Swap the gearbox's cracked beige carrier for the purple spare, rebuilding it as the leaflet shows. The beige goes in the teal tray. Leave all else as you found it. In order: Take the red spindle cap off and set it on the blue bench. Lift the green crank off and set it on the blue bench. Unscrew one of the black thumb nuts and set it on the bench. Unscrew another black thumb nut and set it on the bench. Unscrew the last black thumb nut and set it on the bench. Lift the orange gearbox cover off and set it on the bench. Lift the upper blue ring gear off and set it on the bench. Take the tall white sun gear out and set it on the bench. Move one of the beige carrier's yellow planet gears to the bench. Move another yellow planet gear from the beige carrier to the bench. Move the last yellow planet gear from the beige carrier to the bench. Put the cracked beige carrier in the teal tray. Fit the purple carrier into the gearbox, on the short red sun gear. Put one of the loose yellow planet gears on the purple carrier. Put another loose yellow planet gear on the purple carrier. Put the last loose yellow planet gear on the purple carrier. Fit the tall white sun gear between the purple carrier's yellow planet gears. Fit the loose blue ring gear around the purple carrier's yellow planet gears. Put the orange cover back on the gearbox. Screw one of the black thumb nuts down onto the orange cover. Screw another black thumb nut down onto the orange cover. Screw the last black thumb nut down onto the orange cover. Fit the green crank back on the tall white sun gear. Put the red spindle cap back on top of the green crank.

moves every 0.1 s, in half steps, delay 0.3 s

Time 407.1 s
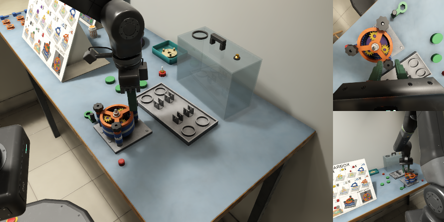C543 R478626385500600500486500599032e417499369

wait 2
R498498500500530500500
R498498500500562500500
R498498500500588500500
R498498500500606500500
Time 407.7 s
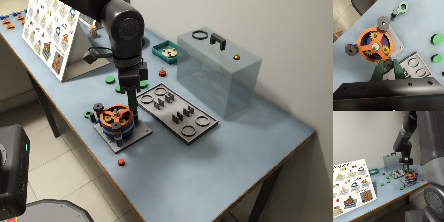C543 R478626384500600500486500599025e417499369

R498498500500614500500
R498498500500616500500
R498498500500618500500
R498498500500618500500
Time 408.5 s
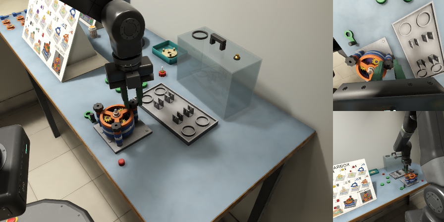C543 R478626385500600500597500524025e417499369

R498498500500618500500
R498498500500616500500
R498498500500616500500
R496498500500618500500
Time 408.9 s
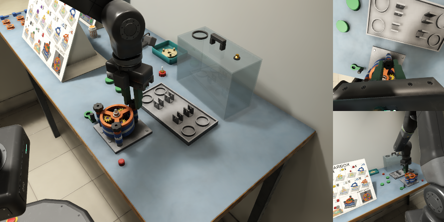C543 R478626385500600500581500441025e417499369

R496498500500618500500
R496498500500616500500
R498498500500616500500
R498498500500618500500
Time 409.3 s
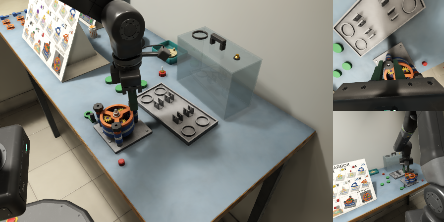C543 R478626384500600500508500400025e417499369

R498498500500618500500
R498498500500618500500
R498498500500618500500
R498498500500614500500
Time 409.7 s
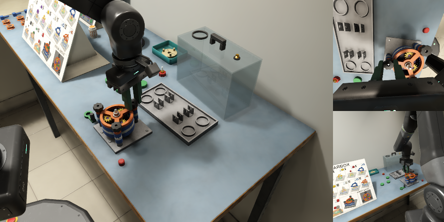C543 R478626384500600500429500429025e417499369

R498498500500594500500
R498498500500570500500
R498498500500542500500
hold
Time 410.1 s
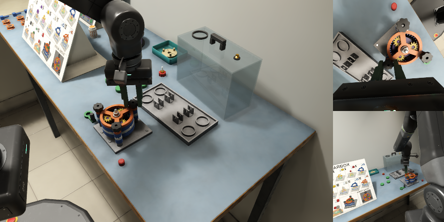C543 R478626385500600500400500506025e417499369

R496498498
hold
R496498498500504500510
R496498498500504500509
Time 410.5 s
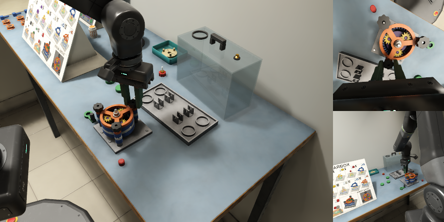C543 R478626385500600500407500537025e417499369

hold
hold
hold
hold
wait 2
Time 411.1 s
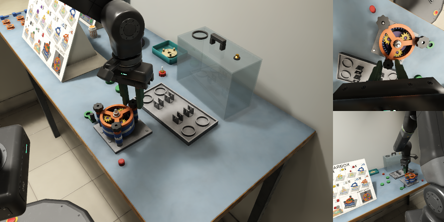C543 R477626385500600500407500538034e417499369

R498486500
R498474500500496500503
R492464501500484500500
R479462503500470500500
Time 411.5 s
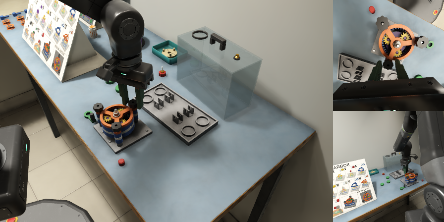C543 R477626384500600500408500539034e417499369

R452474510500456500500
R423488517500446500500
R398496524500434500500
R384502526500424500500
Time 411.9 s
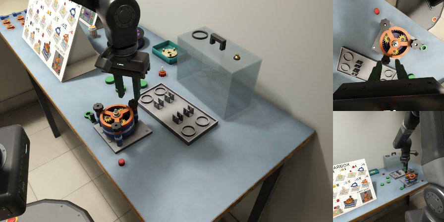C543 R475619385500600500403500524037e412496367

R392518525500424500500
R411536519500432502500
R442552513502446502500
R469560508502460502500
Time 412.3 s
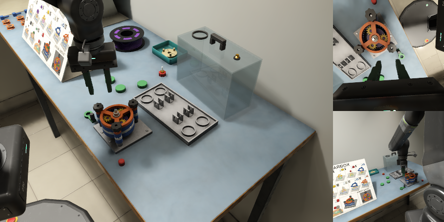C543 R453619390501600500404501473037e398492363

R488550502500474500500
R496532500500486500500
R498514500
hold
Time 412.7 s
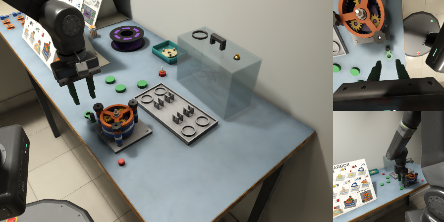C543 R442630393500600500420500440037e397493368

hold
hold
hold
hold
R502500498
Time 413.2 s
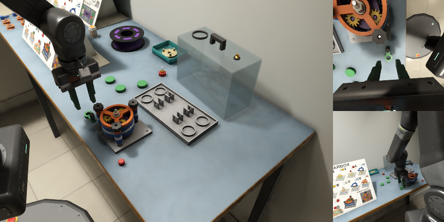C543 R442633393500600500422500437037e400494372

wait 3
R498510500
R498524500
R498538498
R498542498
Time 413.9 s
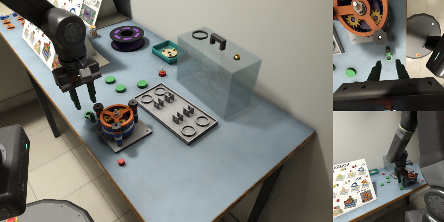C543 R442633393500600500422500437037e401494372

R498536500
R500524500
R500512500
hold
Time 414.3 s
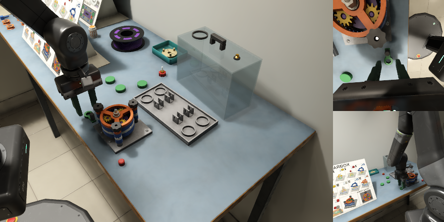C543 R442640393500600500422500437037e406497378

hold
R498498498500500500463
hold
hold
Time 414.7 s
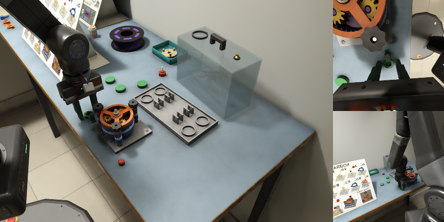C543 R442643393500600500422500437037e409499381

hold
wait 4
R500488500
R500472500
R500446498500502500500
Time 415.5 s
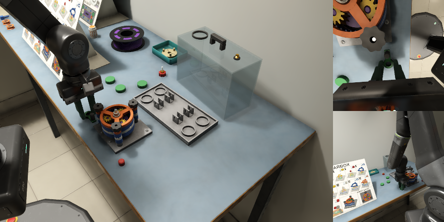C543 R442643393500600500422500437024e409499381

R500422496500506500500
R507404491500508500500
R520398484500510500500
R544414471500510500500
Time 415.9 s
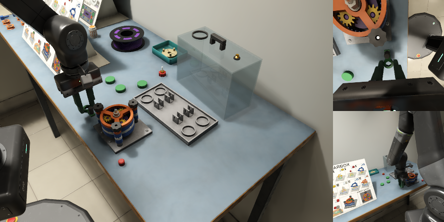C543 R442635393500600500421500438024e404496376

R564438458500510500500
R579468447500510500500
R583488446498508500500
R572500453498506500500
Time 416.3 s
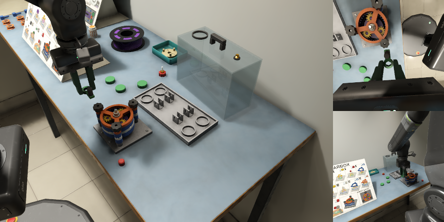C543 R448616389500600501417500444024e392490360

R553506462498504500500
R531512478
R515514490500502498500
R504510497
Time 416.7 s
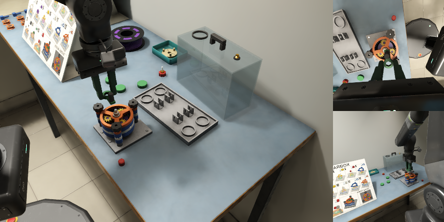C543 R464613378500600500414500449024e398491359

R498504500
hold
hold
R500510500
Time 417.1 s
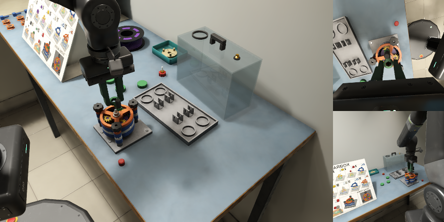C543 R467615376500600500414500450024e403492360

R500522498500502500500
R498528498
R498530500500502500500
R498528500
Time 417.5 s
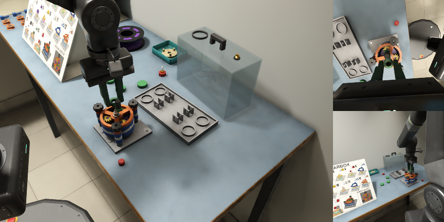C543 R467617376500600500414500450024e403493360

R500524500
R498518500
R498512500
R498506500
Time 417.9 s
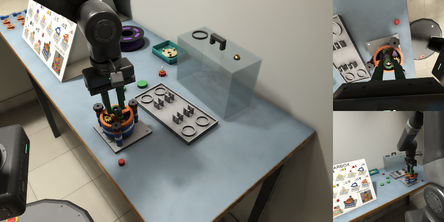C543 R467623376500600500413500451024e408494363

hold
hold
R500500498500500500511
hold
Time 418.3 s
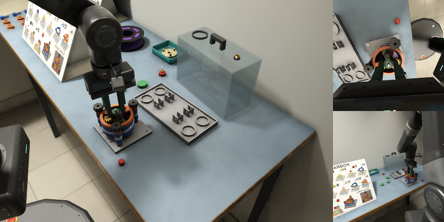C543 R467626376500600500413500451024e410495364

hold
R498498500
hold
hold
hold
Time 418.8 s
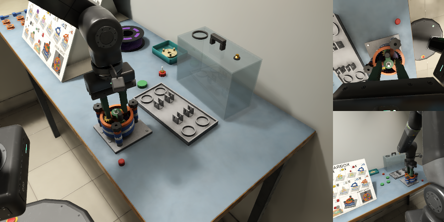C543 R467626376500600500413500451035e410495364

hold
R498486500
R498470500500500500491
R498454498
R501446492500498500500
R506460470500494500500
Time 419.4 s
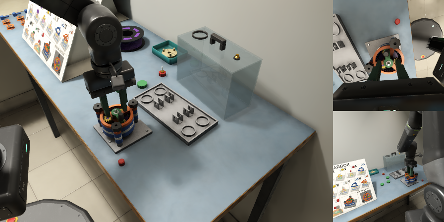C543 R467624376500600500413500451035e409495363

R509482443500492500500
R517502415500490500500
R519518400500486500500
R515544409500486500500
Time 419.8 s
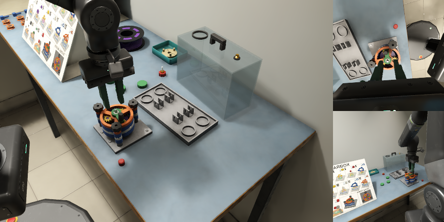C543 R468615372500600500414500448026e403492359

R511568431498488500500
R507578459498490500500
R502574482498494500500
R499554496
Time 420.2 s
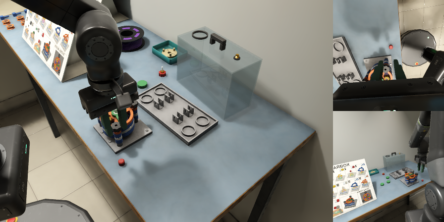C543 R471621353500600501419500441026e408493354

R498534500500498500500
R498514500
hold
hold
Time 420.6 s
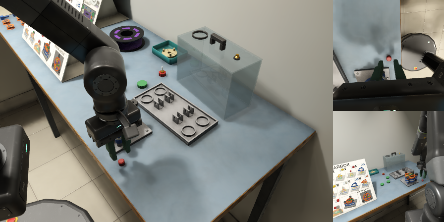C543 R472635349500600500422500438026e422498355

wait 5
R498500502
hold
hold
hold
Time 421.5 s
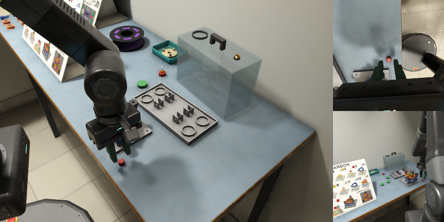C543 R472636349500600500422500437026e423499356

R498506498
R498516498
R498524498
R498526500
R498522500
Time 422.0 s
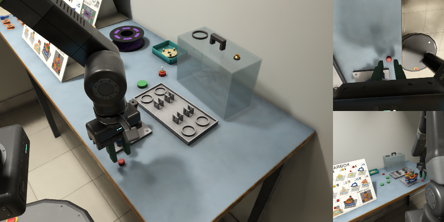C543 R472637349500600500422500437026e424499356

R498518500
R498510500
hold
hold
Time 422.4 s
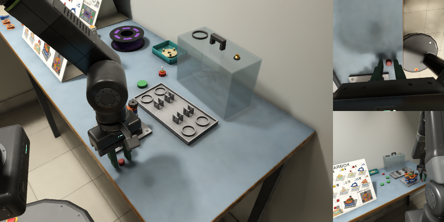C543 R472642349499600500422500437026e429502357

R498498500500500498473
hold
hold
hold
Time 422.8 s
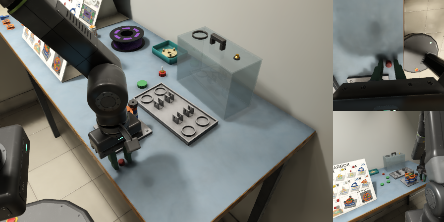C543 R472643349500600500422500437026e430503357

hold
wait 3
R498484500
R498464500
R498434502500504500500
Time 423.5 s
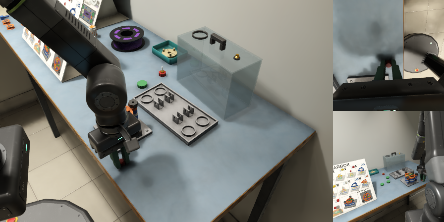C543 R472643349500600500422501437015e430503357

R497408506500508502500
R493398523500510502500
R490404547500512500500
R484430579500512500500
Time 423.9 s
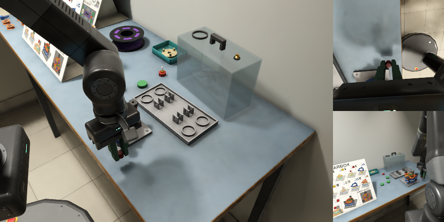C543 R472633349500600500421500439015e423499356

R482460598500510500500
R482486595500508500500
R486498577502508500500
R490510549
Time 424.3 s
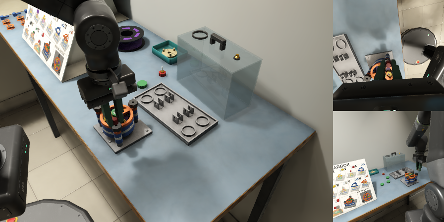C543 R470616362500600500416500446015e405492355

R495518524
R499514508500502500500
hold
R498500498500500500500
